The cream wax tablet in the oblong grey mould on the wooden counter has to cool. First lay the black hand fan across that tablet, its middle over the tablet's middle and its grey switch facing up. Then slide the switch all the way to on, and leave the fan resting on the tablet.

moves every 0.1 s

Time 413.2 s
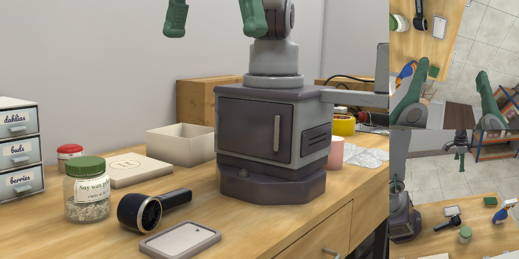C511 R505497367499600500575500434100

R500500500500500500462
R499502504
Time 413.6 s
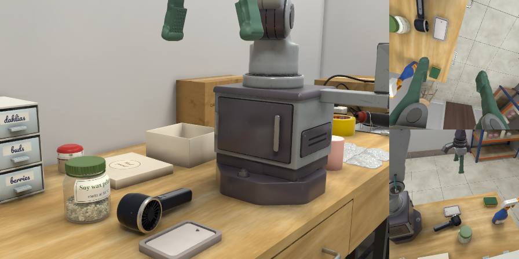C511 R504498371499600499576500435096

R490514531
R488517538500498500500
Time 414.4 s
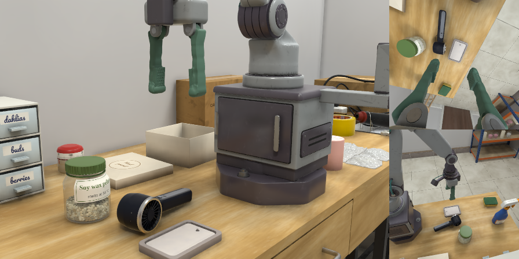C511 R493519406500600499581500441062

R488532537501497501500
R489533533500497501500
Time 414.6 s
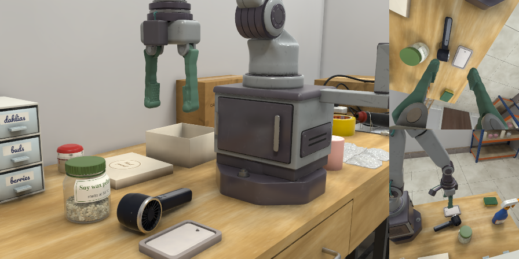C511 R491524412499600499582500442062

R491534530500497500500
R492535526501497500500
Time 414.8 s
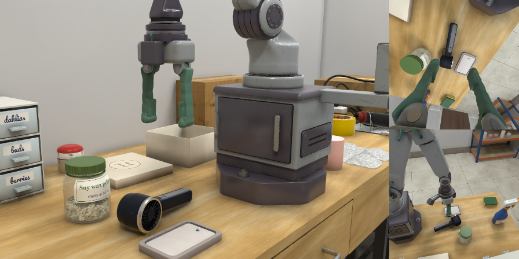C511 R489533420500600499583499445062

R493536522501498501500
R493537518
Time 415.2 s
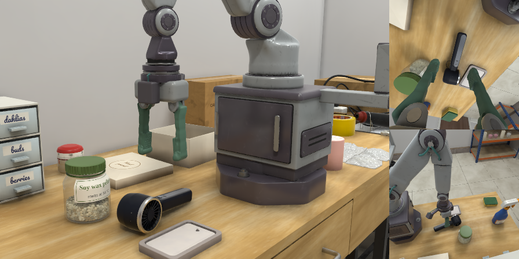C511 R486550427499600499584500446062

R499530506
R500522503
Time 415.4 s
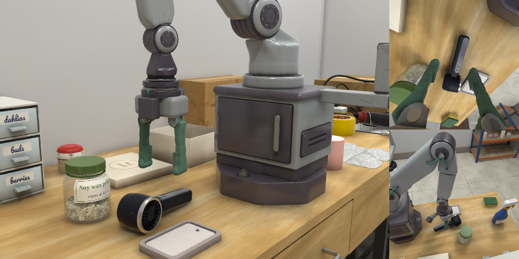C511 R486556428500600499584500446062

R500514501
R500507500
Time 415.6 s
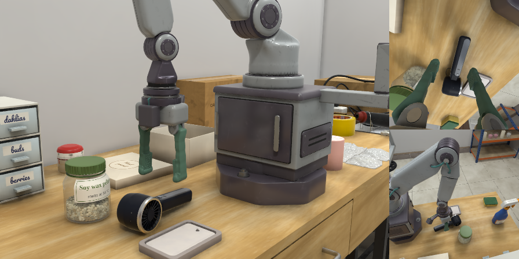C511 R486558428499600499584500446062

R500503500
hold
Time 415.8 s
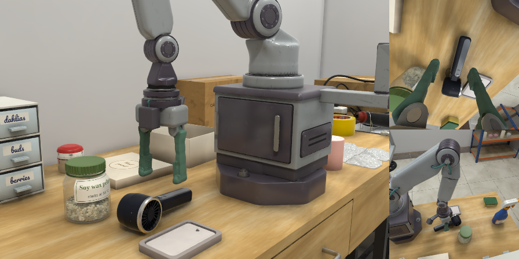C511 R486559428499600499584500446062

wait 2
R500504495
R501510491
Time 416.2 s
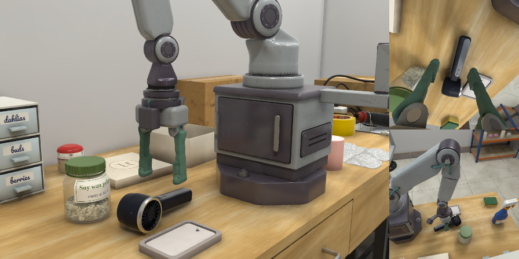C511 R486559428499600499584500446062

R501515490
R501517491500501500500
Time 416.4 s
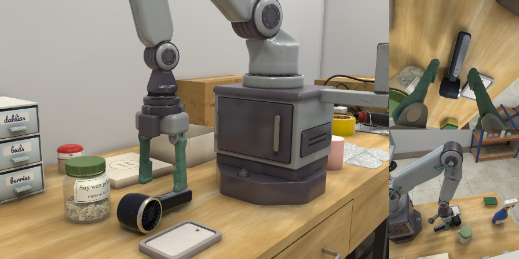C511 R486563425499600499584500446062

R501519494
R500519497
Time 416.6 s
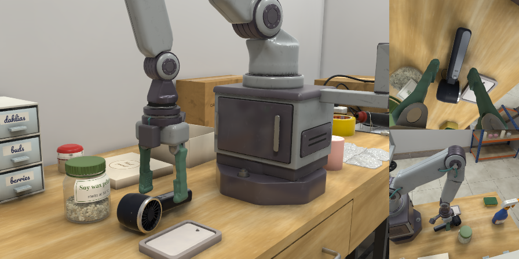C511 R487566424499600499584500445062

R500515499
R500510499
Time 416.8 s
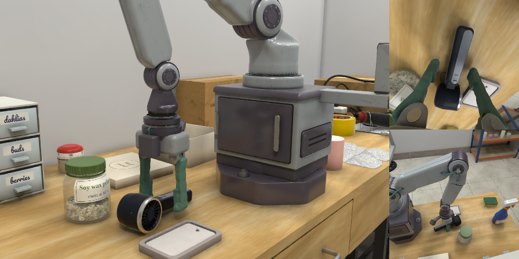C511 R487570424499600499584500445062

R500505500
hold
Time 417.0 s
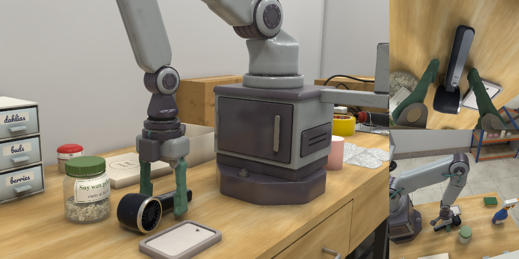C511 R487572423499600499584500445062

hold
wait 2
R500500500500500500460
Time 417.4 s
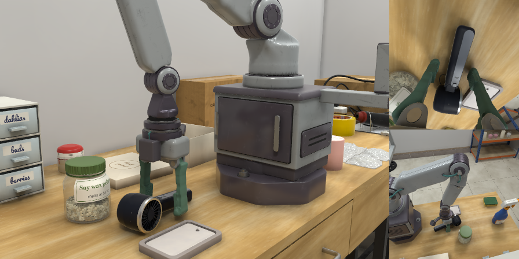C511 R487572424499600499584500445062

R500500500500500500460
R500500500500500500460
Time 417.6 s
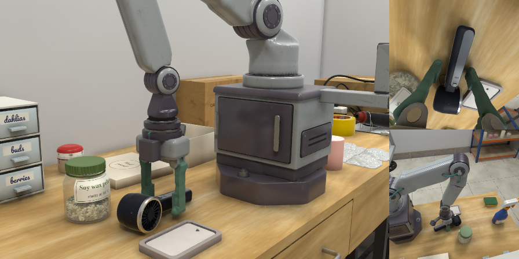C511 R487572424499600499584500445043

R500500500500500500460
R500500500500500500467
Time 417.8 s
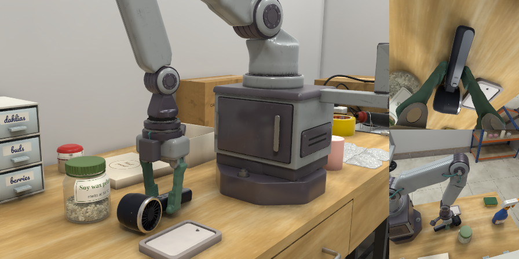C511 R487572424499600499584500445028

hold
R500496500
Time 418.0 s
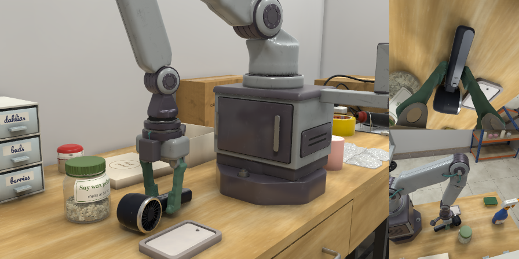C511 R487572424499600499584500445028

R500489500
R501482497
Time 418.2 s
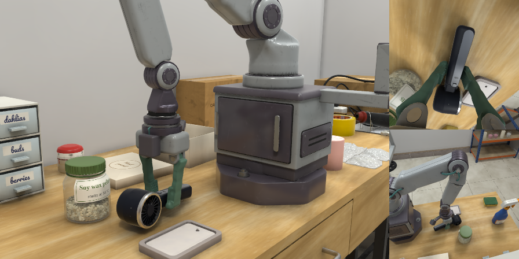C511 R487569423499600499584500445028

R503479493
R506483486500501500500
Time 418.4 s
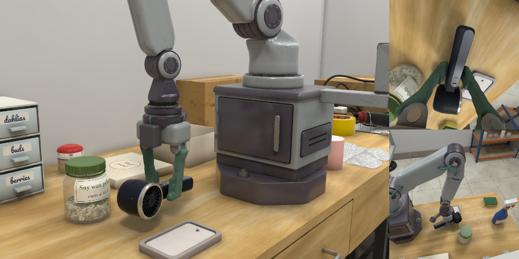C511 R488564421499600499583500445028

R510491477
R514497469
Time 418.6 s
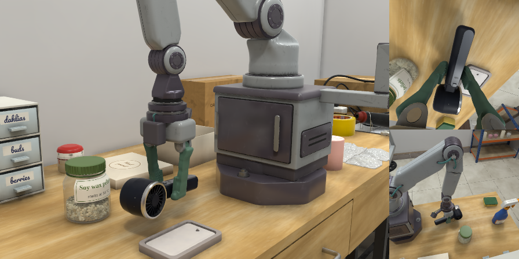C511 R490563416499600500583501444028

R516499463500501500500
R516501464
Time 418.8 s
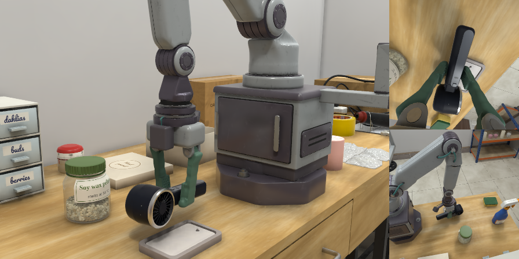C511 R494563408499600500583501444028

R513503470499501500500
R509505480
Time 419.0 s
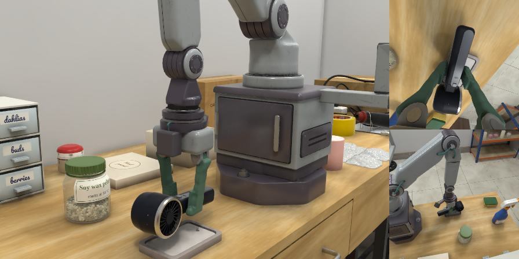C511 R497564402499600500582501443028

R504507489
R501506496
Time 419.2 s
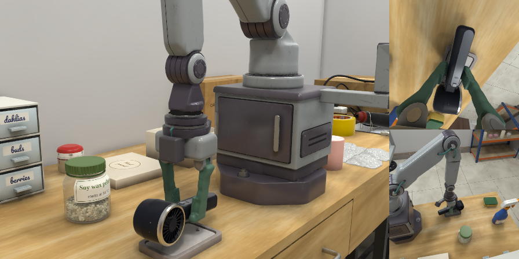C511 R497565400499600500582501443028

R500503499
hold
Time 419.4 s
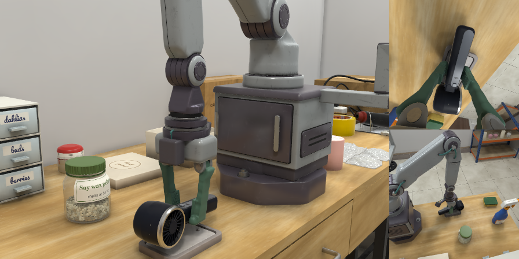C511 R498566400499600500582500443028

hold
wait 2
R501502502500499500500
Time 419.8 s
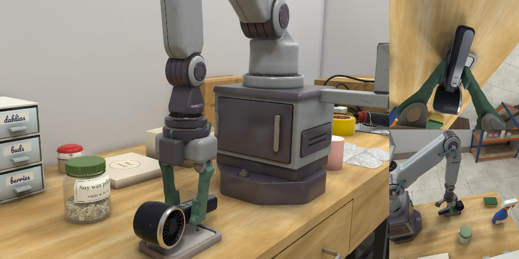C511 R498566400499600499582500443028

R502505503
R502507503
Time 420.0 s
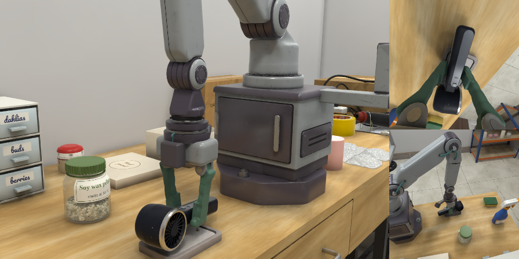C511 R498568401499600500583500444028

R501507501
R500504500
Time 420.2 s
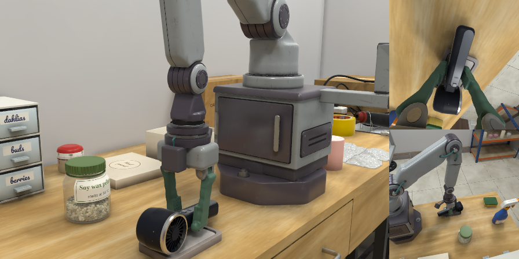C511 R498569401499600499583500444028

R500501500500500500516
hold
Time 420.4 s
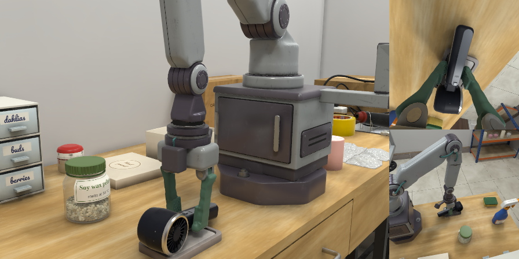C511 R498569401499600499583500444037

hold
hold
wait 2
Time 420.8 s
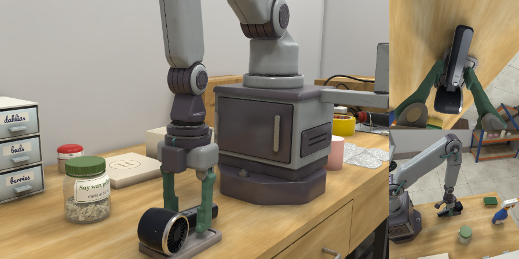C511 R498569401499600500583500444044

R500492500
R500484500
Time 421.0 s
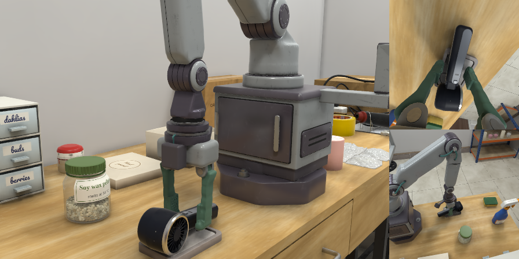C511 R498567401499600500583500444044

R500481499
R499482497
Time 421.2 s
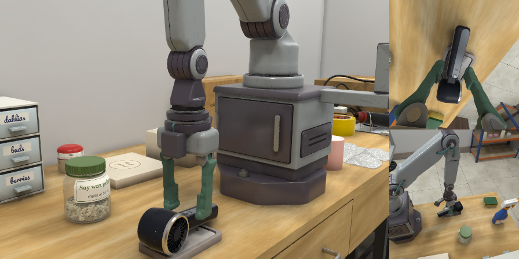C511 R498563401499600500583500444044

R497488493
R496494489
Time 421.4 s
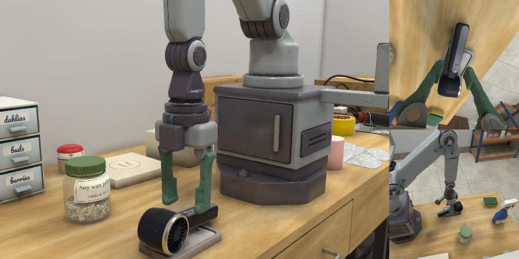C511 R497560399499600500583500444044

R498498491
hold
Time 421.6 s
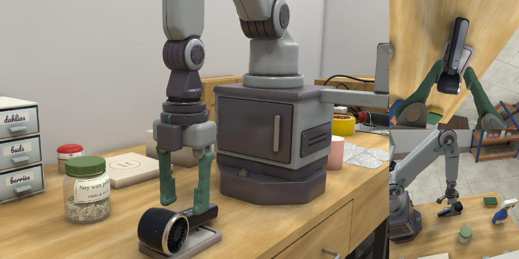C511 R497560397499600499583500444044

hold
R499500500500500500460
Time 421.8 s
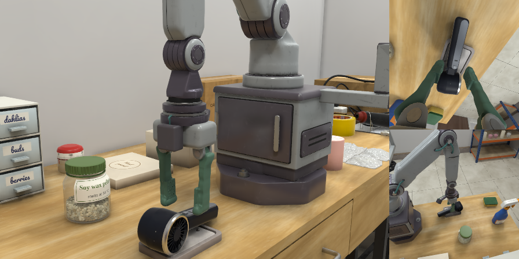C511 R497560397499600499583500444044

R499500500500500500460
R500500500500500500460
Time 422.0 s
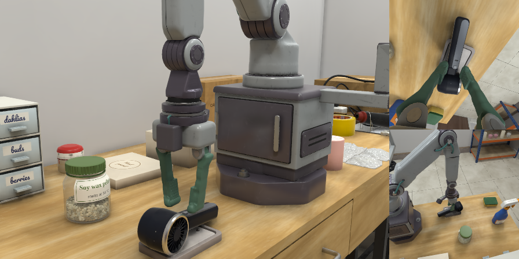C511 R497560397499600499583500444017

R500500500500500500473
hold
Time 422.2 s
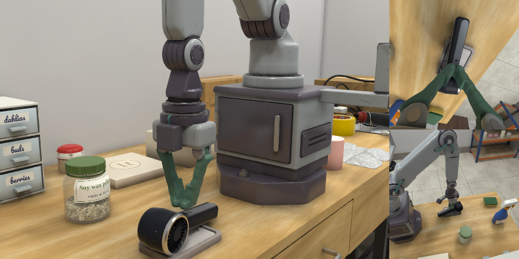C511 R497560397499600499583500444000

hold
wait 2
R501503500
